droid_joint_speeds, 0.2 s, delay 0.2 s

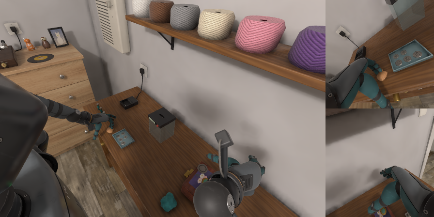R joints 44 32 -34 133 18 -99 110, 490 -90 295, 53 57 -63, 73 -68 -1, 96, tips 15 -12 123, 21 106 124, 4 106 125, -13 107 122, -28 104 102. L joints 62 100 -113 96 155 5 -60, 311 500 18, 7 2 -100, -98 -20 -8, 93, tips 17 30 115, 21 -78 125, 4 -78 125, -16 -134 108, -35 -120 90. Torso joints 706. Camera 175 -159 687, 49 59 -64, 78 -62 2

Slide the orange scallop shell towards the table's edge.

[0.00, 0.00, 0.00, 0.00, 0.00, 0.00, 0.00, 0.00, 0.000, 0.000, 0.000, 0.000, 0.000, 0.000, 0.000, 0.000, 0.000, 0.000, 0.000, 0.000, 0.000, 0.000, 0.000, 1.30, 0.35, -1.16, 0.05, -0.98, 0.12, 0.55, 0.03, 0.000, 0.000, 0.000, 0.000, 0.000, 0.000, -0.006, 0.004, 0.005, 0.000, 0.000, 0.000, 0.000, 0.000, 0.000, 0.000]
